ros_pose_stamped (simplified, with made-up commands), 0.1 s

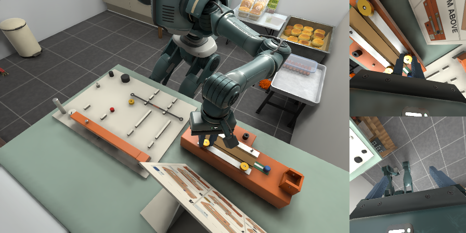R 357 -214 268, 0 0 -100, 0 -100 0, 110. L 390 577 83, 1 2 -100, 82 -57 -1, 20. Base. Camera 649 726 561, -41 -46 -79, -77 64 2
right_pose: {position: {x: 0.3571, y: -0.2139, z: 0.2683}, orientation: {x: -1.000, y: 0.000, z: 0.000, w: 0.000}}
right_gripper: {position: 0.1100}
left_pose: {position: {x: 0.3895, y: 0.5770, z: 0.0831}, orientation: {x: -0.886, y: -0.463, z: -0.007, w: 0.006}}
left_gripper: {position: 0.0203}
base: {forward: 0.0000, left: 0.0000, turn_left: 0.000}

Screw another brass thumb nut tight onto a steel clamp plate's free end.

right_pose: {position: {x: 0.3572, y: -0.2141, z: 0.2678}, orientation: {x: -1.000, y: 0.000, z: 0.000, w: 0.000}}
left_pose: {position: {x: 0.3901, y: 0.5769, z: 0.0831}, orientation: {x: -0.950, y: -0.313, z: -0.002, w: 0.009}}
left_gripper: {position: 0.0003}
base: {forward: 0.0002, left: -0.0001, turn_left: 0.000}
